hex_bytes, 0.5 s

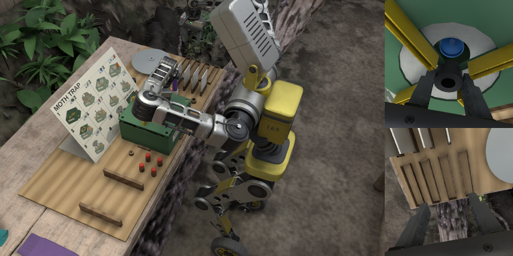R 33 1072 1476, 0 100 0, -92 0 39, 55. L -117 1124 1078, -26 96 -10, 37 0 -93, 37. Base. Camera 1289, 2 76 65, 100 -3 0

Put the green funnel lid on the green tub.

8008008008008008007F082D7F68A0800800800C33800800800
